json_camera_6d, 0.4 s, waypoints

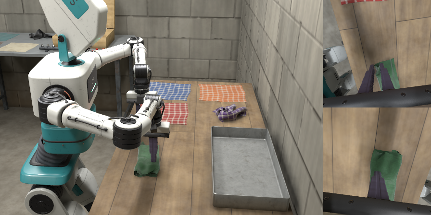R -32 209 1580, 1 88 48, -99 -4 9, 0. L -84 90 1738, 2 96 27, 99 1 -10, 18. Base. Camera 876, 0 -91 -41
{"right": {"position": [-0.032, 0.209, 1.580], "rotation": [-0.100, 0.473, -0.875, -0.995, -0.043, 0.091], "gripper": 0.000}, "left": {"position": [-0.084, 0.090, 1.738], "rotation": [0.102, -0.275, 0.956, 0.995, 0.010, -0.104], "gripper": 0.018}, "base": [0.000, 0.000, 0.000]}

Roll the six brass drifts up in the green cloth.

{"right": {"position": [-0.025, 0.210, 1.580], "rotation": [-0.101, 0.472, -0.876, -0.995, -0.042, 0.092], "gripper": 0.000}, "left": {"position": [-0.084, 0.090, 1.738], "rotation": [0.102, -0.275, 0.956, 0.995, 0.010, -0.104], "gripper": 0.018}, "base": [0.000, 0.000, 0.000]}
